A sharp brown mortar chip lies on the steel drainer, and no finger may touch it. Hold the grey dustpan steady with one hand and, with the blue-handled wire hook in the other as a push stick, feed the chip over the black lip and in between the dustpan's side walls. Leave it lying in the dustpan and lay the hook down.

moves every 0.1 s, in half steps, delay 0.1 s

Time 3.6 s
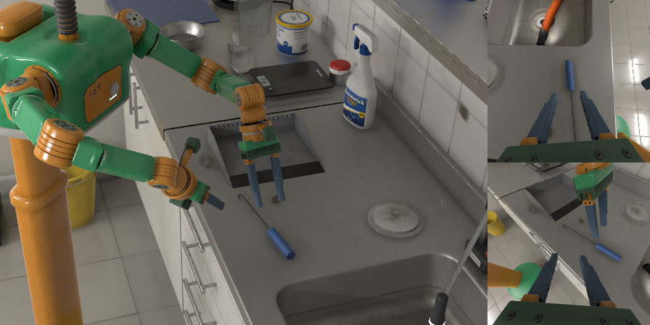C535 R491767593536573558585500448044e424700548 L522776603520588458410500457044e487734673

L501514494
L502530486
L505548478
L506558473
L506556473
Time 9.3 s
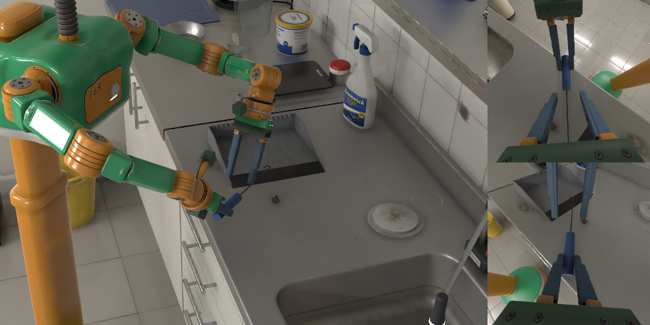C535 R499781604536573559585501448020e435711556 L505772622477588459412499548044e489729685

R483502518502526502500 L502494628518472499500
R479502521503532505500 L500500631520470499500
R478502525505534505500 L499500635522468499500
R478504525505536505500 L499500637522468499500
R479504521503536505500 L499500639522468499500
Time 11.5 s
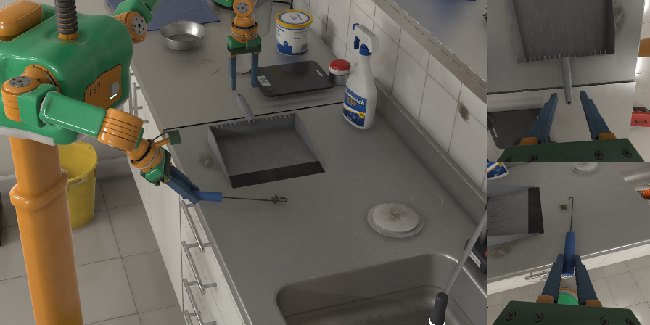C535 R483785622565575512502514401020e448711574 L508770720500600500405500470044e460691724

R498500498 L496500497
hold
R498500498
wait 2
L496514499
L498532500
R498504500502500500500 L500552498500498500500
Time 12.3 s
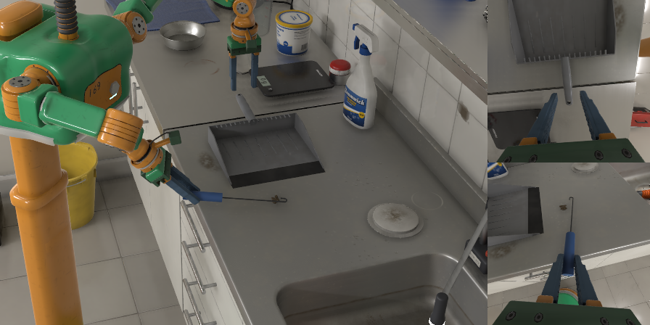C535 R483785621565575512502514401020e448711574 L508770720500600500405500470044e460692724

R498510500506500503500 L500564498
R500516500509502505500 L500562498
R500518500509502505500 L498552500
R498516502509500505500 L498534500
R496512501507500505500e491516489 L496518499500500498475
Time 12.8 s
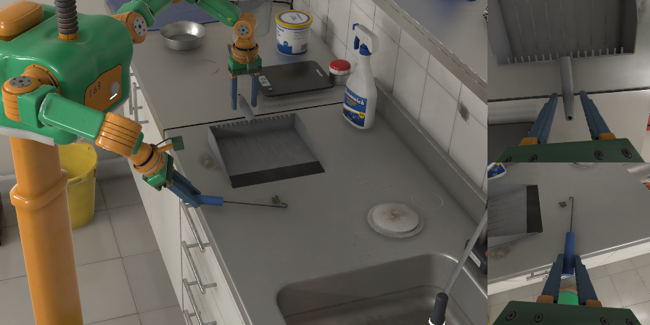C535 R484789622563576515501519402020e447712572 L509786719499600500405499469044e465700724

R496508499 L496508499
hold
hold
R498502502
R497502510 L498500498502500498497
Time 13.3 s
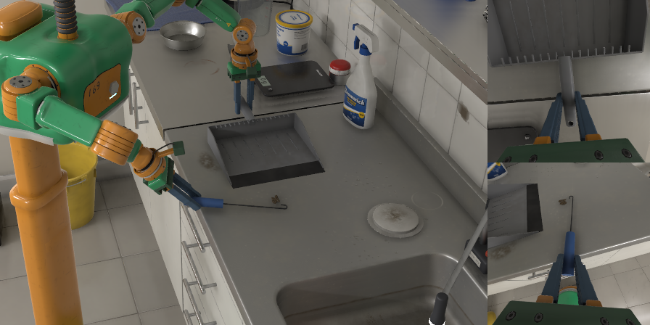C535 R484790622563576518501522403020e445715570 L509789719500600500405500469022e465701724

R495502523
R494502544
R492500557
R493500553501492504500
R494498544502484502500
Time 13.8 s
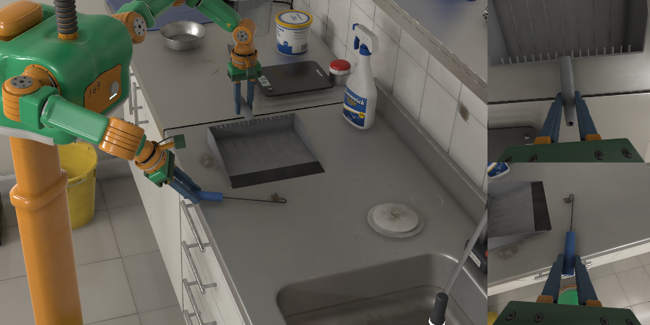C535 R483790630562577517500522402020e448717577 L508789719500600500405500469022e465701724

R494498527502476500500
R492498515500468500500
R492496501500460500500
R493492493500454502500
R496488485497450506500
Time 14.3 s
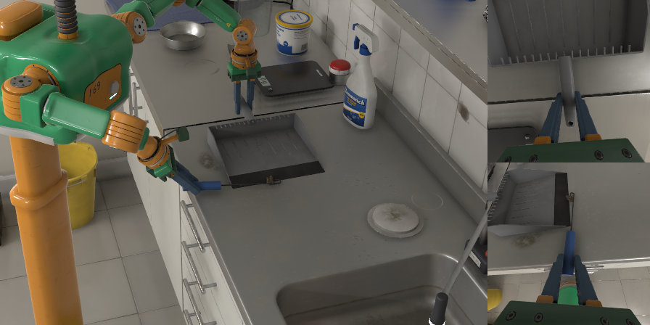C535 R482790637554578531523522405020e449713577 L509789719500600500405500469022e465701724

R498486484495450509500
R502482488494450513500
R505478493492452513500
R505480495493460509500
R501490496495470503500
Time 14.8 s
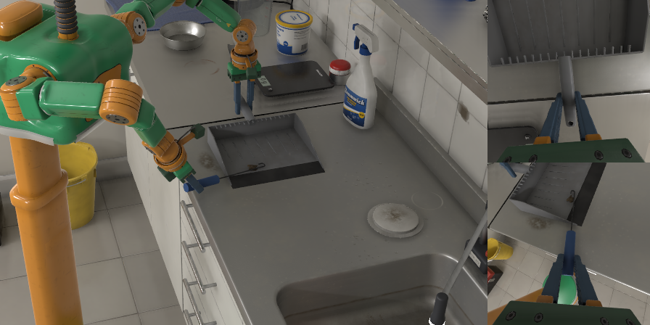C535 R483786634529584547561522424020e449695579 L509789719500600500405500469022e465701724

R496498497500482502500
hold
hold
hold
hold
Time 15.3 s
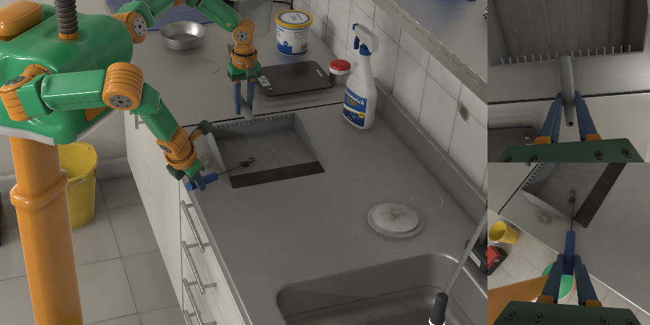C535 R483784633520585549571522433020e449692583 L509789719500600500405500469022e465701724

hold
R496500501
hold
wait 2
R501492496503500496500
R505486493505500493500
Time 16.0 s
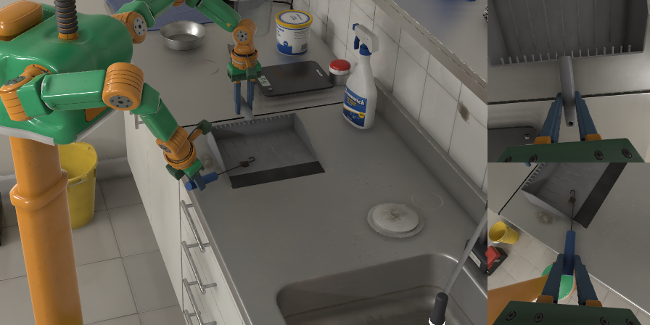C535 R483784633520585549571522433020e449692583 L509789719500600500405500469022e465701724

R525486479508504489500
R549492468508508485500
R576508462499518480500
R594524461489530476500
R600532465485536474500
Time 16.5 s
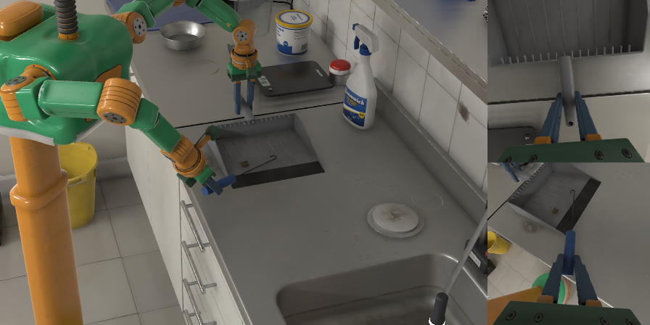C535 R496784627535580549567515427020e448696576 L509789719500600500405500469022e465701724

R591532468485536474500
R564532479489526480500
R534530487493516489500
R513522494497508495500
R500514498498502498530 L498500500500500500528
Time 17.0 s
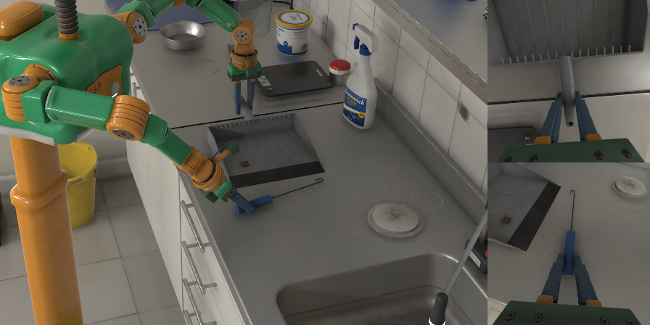C535 R514792621557576532550499413020e451709582 L509789719500600500405500469022e465701724

hold
hold
L500500502500500498500
hold
hold
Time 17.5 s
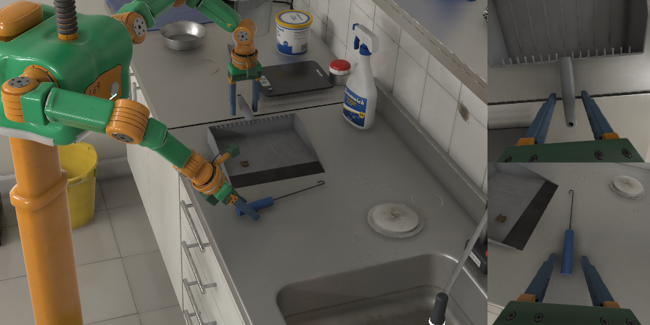C535 R514792620557576531550498413050e451710582 L509789719500600500405500469050e466701724

hold
hold
R497504504
hold
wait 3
R492490501 L498482502
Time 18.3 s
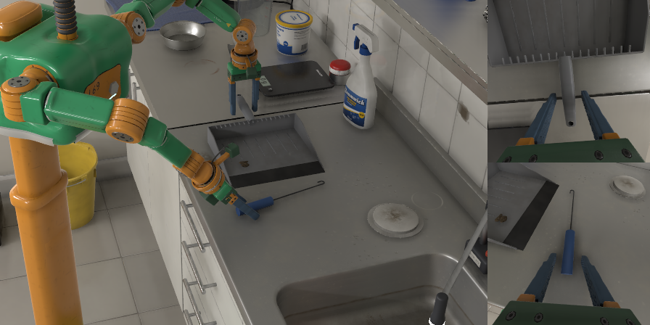C535 R514792620557576531550498413050e451710582 L509789719500600500405500469050e465701724

R484472498 L498460502
R473444488 L496430499
R464424483 L494410497
R461414478 L495402495
R462416481 L494408497e482478501
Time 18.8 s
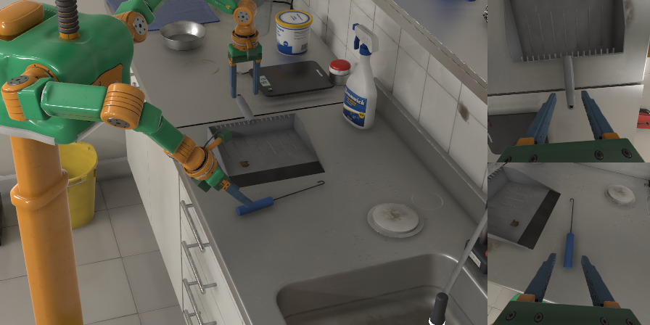C535 R508780618557576531550498413050e449699577 L509773720500600500405500469050e462693724

R470434486 L496426499
R481456491 L498448500
R491478495 L498474500
hold
hold
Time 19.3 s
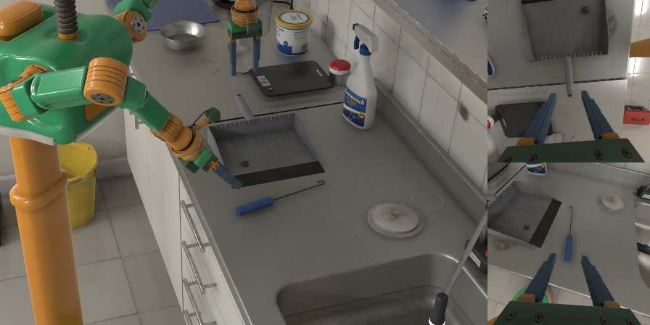C535 R503768615557576531550498413050e443685574 L509759720500600500405500469050e458689724

L496498497
hold
hold
hold
L496500499
